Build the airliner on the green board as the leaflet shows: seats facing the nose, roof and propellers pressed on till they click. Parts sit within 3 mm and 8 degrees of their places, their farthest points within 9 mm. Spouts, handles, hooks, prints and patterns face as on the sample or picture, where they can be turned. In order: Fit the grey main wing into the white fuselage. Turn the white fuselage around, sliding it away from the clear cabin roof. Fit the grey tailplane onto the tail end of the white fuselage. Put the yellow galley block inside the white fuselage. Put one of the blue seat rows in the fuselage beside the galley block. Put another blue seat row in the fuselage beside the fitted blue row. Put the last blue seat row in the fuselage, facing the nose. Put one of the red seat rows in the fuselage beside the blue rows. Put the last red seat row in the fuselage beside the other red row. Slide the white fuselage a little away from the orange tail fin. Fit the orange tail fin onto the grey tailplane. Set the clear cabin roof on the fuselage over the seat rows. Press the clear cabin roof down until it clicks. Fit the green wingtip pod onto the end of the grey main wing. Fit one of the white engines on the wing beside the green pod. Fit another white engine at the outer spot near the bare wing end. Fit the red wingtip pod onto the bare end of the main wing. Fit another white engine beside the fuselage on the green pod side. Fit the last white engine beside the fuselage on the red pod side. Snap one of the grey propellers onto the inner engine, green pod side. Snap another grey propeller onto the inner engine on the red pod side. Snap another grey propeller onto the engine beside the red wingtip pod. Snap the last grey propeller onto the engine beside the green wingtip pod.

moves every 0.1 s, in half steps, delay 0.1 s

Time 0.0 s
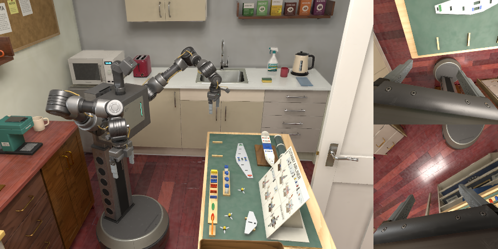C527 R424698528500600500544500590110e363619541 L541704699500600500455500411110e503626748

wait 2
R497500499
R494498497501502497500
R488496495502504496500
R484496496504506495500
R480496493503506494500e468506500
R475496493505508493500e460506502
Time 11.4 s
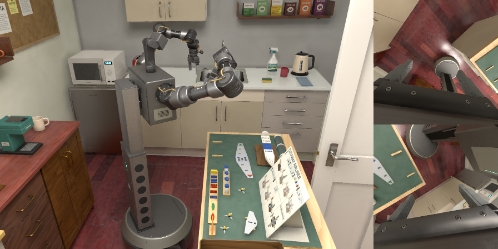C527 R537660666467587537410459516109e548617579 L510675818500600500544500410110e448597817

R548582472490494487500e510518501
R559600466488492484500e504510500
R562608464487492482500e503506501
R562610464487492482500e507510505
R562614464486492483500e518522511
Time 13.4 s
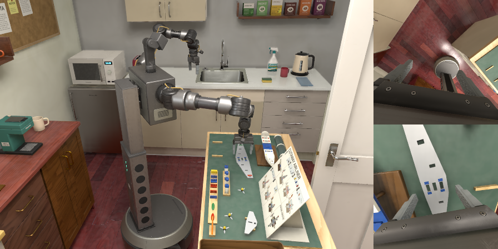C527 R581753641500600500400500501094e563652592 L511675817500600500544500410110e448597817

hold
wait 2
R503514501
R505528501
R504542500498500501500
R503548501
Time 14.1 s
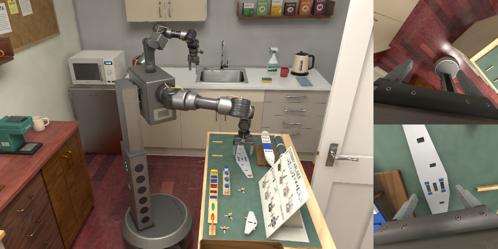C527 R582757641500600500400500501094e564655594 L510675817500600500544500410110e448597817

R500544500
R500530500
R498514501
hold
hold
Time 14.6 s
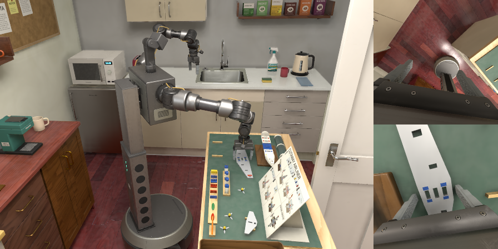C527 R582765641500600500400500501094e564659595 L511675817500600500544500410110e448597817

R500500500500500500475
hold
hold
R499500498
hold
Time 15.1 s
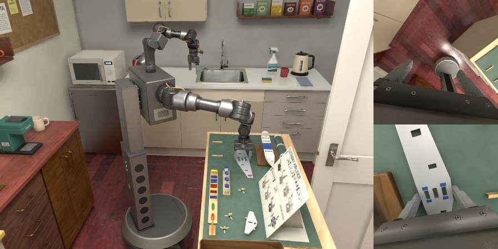C527 R582765641500600500400500501078e564659595 L511675817500600500544500410110e448597817

hold
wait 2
R500486500
R500470500
R500450500
R501432502e495458487
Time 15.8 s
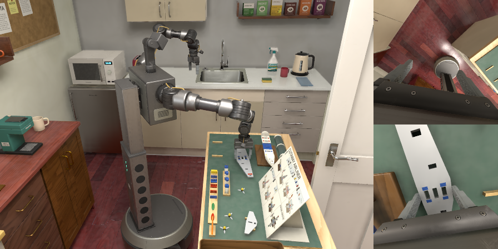C527 R582760641500600500400500501077e564656594 L511675817500600500544500410110e448597817

R504416502500504500500e495448487
R508408502500510500500e493448488
R519414505500526500500e495454496
R532430507500540500500
R540446509498548501500
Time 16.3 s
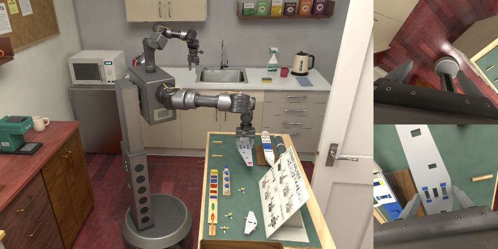C527 R586739642500600500402500518077e562645592 L510675817500600500544500410110e448597817

R544456512498552501500
R546464512500554500500
R544470512500554500500
R543474510500554500500e507476528
R543476510500552500500e507472533
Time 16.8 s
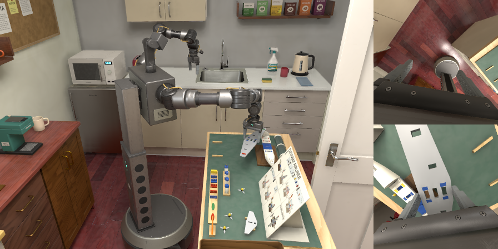C527 R596730644499600500420499560077e564641598 L511675817500600500544500410110e448597817

R544478509499552498500e507484528
R543482510499552498500e509494532
R544488509500554500500
R545490511502554499500
R543494510500554500500e509496539
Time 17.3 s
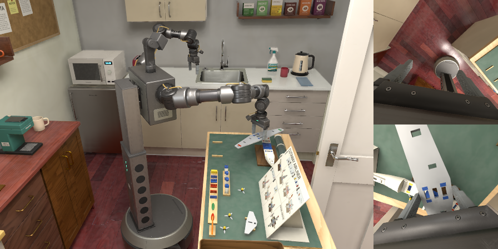C527 R608726647499600500456499590077e567639606 L511675818500600500544500410110e448597817

R543496510500552500500e509494543
R545500511500554500500e511506547
R543508510499552498500e511516547
R541524511499550498500
R537540508500544500500
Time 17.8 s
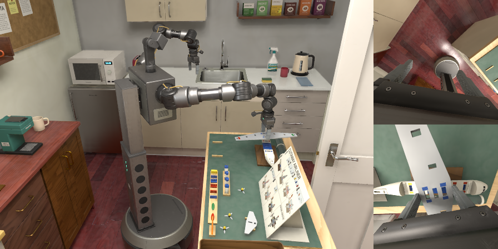C527 R619729650499600500504500600077e569641618 L510675818500600500544500410110e448597817

R524556505500528500500
R510564501
R503556501
R500540500502500499500
R500520500
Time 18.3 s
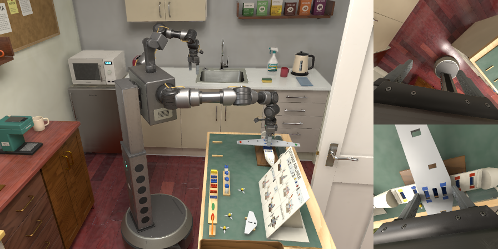C527 R622741650499600500513500599077e571651623 L511675817500600500544500410110e448597817

hold
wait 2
R500500500
R500502500498502501500
R500506500
R500508500
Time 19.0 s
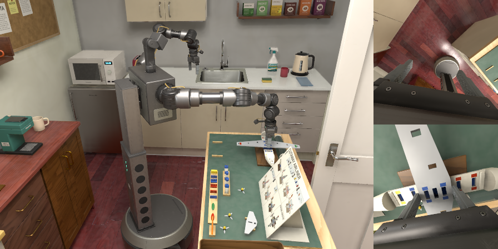C527 R622743650499600500514500599077e571652624 L511675817500600500544500410110e448597817

R502510499
R500510500
R500510500
R500510500
R500510500
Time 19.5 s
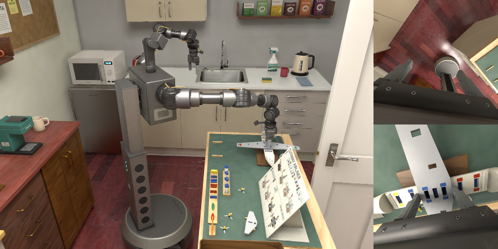C527 R622745650499600500514500599077e571654625 L511675817500600500544500410110e448597817

R498510501
R497510499
hold
R500500500
hold
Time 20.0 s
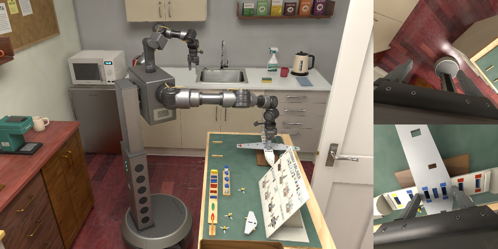C527 R622746650500600500514500599077e571655625 L510675818500600500544500410110e448597817

hold
hold
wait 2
R500500500500500500510
hold
hold
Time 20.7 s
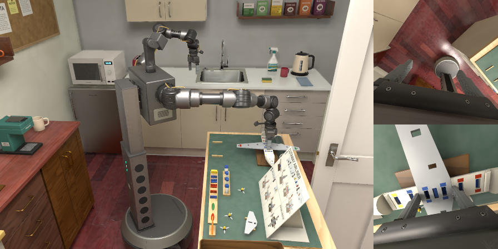C527 R622746650499600500514500599087e571655626 L511675818500600500544500410110e448597817

hold
R500498500
R500492500
R500488500
R500488500
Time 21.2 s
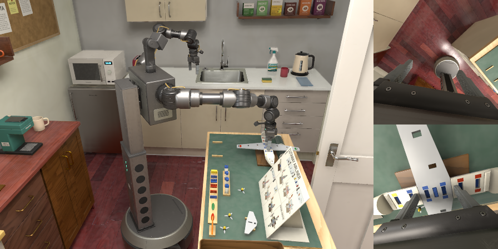C527 R622745650499600500514500599087e571654625 L511675818500600500544500410110e448597817

R499492498
hold
R500498500
R500498500500500500466
hold
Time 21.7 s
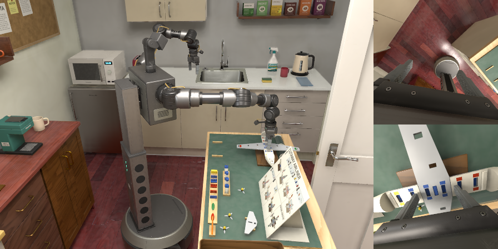C527 R622744650499600500514500599087e571653625 L511675817500600500544500410110e448597817

hold
hold
hold
hold
R498502501
R498506501
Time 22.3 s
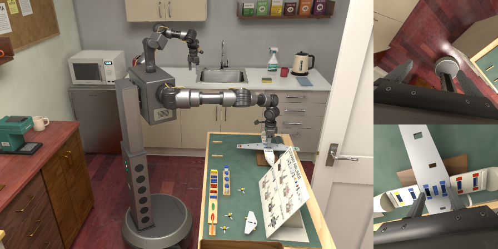C527 R622744650499600500514500599053e571653625 L511675818500600500544500410110e448597817

R497510499
R500510500
R500510500
R500510500
R499510498
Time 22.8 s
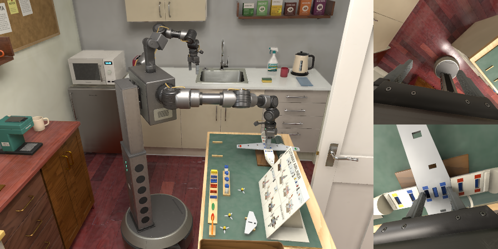C527 R622746650499600500514500599053e571655625 L510675818500600500544500410110e448597817

R497510499501498502500
R496512498
hold
hold
R499496498
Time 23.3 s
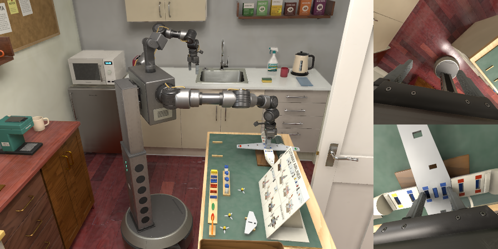C527 R622746650499600500513500599053e571655625 L510675818500600500544500410110e448597817

R498478497501496502526
R499448491500474500500
R497426483500446500500
R494426478502422499500
R495440475502408499500e492440470
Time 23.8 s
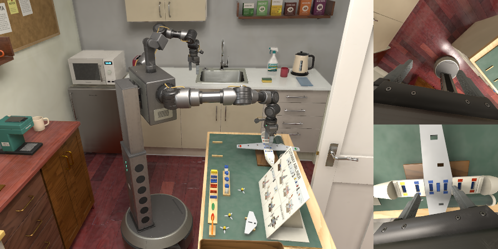C527 R621733647499600500473500596079e570646620 L510675818500600500544500410110e448597817

R497456471500402500500e491448477
R497466471500402500500e492462479
R497476471500402500500e493476476
R497484471500402500500e493484476
R497500474500406500500e496500477
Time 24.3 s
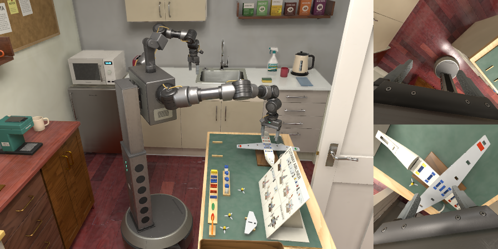C527 R621727640500600500414500551079e568637614 L511675818500600500544500410110e448597817

R498516476500416500500e498516476
R500532484500446500500
R500538493500474500500
R501528497
hold
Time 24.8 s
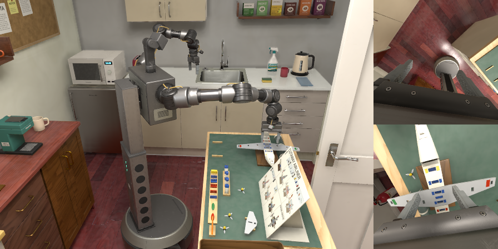C527 R621733637499600500401499512079e568641612 L511675817500600500544500410110e448597817

hold
hold
hold
R500514500
R501530502
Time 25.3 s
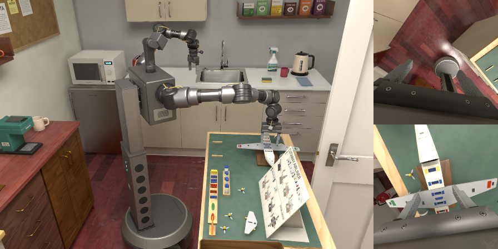C527 R620734637500600500401500513079e568642612 L510675817500600500544500410110e448597817

R499548503499500498500
R498556501e503548501
R500558500e505550501
R501554497e506538506
R500540500
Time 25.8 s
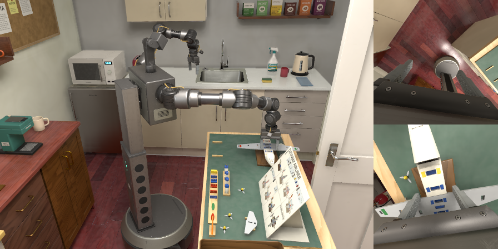C527 R620747637500600499401500512079e569652613 L511675817500600500544500410110e448597817

R498526501
R498514501
hold
hold
R500500500500500500461
hold
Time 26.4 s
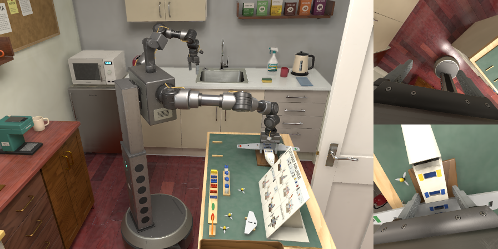C527 R620750637500600500401501513079e569654614 L511675817500600500544500410110e448597817

hold
hold
hold
hold
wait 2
R488498500500496500500
